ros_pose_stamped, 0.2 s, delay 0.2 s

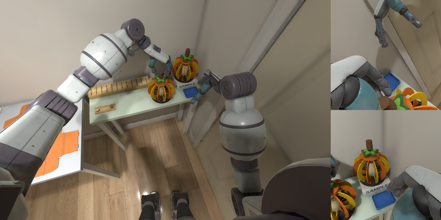R 537 -196 212, 12 46 -88, 88 -46 -12, 119, tips 21 -14 152, 30 130 154, 6 130 155. L 688 -14 202, 1 0 -100, 11 99 0, 31, tips 22 -32 153, 33 -84 154, 9 -84 154. Base. Camera 115 -4 758, 51 -3 -86, -6 -100 0
right_pose: {position: {x: 0.5372, y: -0.1959, z: 0.2119}, orientation: {x: -0.837, y: -0.488, z: -0.175, w: 0.173}}
right_gripper: {position: 0.1190}
right_thumb: {thumb_x: 0.0213, thumb_y: -0.0136, thumb_z: 0.1519}
right_index: {index_x: 0.0299, index_y: 0.1296, index_z: 0.1536}
right_middle: {middle_x: 0.0057, middle_y: 0.1303, middle_z: 0.1545}
left_pose: {position: {x: 0.6879, y: -0.0140, z: 0.2023}, orientation: {x: 0.055, y: 0.999, z: 0.000, w: 0.003}}
left_gripper: {position: 0.0310}
left_thumb: {thumb_x: 0.0215, thumb_y: -0.0323, thumb_z: 0.1531}
left_index: {index_x: 0.0334, index_y: -0.0836, index_z: 0.1544}
left_middle: {middle_x: 0.0091, middle_y: -0.0838, middle_z: 0.1542}
base: {forward: 0.0000, left: 0.0000, turn_left: 0.000}

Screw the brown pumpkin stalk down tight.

right_pose: {position: {x: 0.5371, y: -0.1959, z: 0.2114}, orientation: {x: -0.837, y: -0.488, z: -0.174, w: 0.173}}
left_pose: {position: {x: 0.6869, y: -0.0140, z: 0.2043}, orientation: {x: -0.037, y: 0.999, z: 0.000, w: 0.003}}
left_gripper: {position: 0.0318}
left_thumb: {thumb_x: 0.0217, thumb_y: -0.0317, thumb_z: 0.1531}
left_index: {index_x: 0.0338, index_y: -0.0836, index_z: 0.1544}
left_middle: {middle_x: 0.0090, middle_y: -0.0841, middle_z: 0.1542}
base: {forward: 0.0001, left: 0.0001, turn_left: 0.000}
